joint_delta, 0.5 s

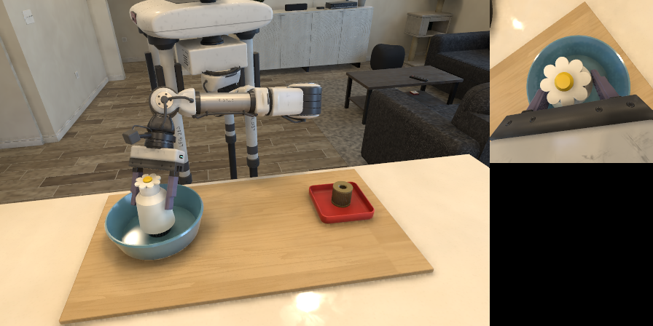R joints -24 101 75 120 104 80 -62, 659 -322 1018, 47 -35 -81, -60 -80 0, 72. Torso joints 587. Camera 1258 -332 1450, -79 31 -52, 39 92 -4

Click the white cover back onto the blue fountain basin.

R500482533509527486492488
